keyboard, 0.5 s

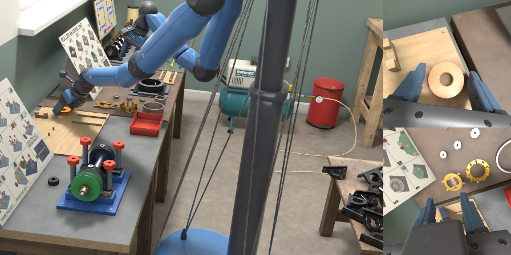R -208 620 2020, -34 93 15, 83 37 -41, 44. L -440 814 1882, -53 77 36, 57 0 82, 70. Base. Camera 832, 4 41 91, 100 -9 0

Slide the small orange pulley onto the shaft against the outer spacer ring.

L> x44
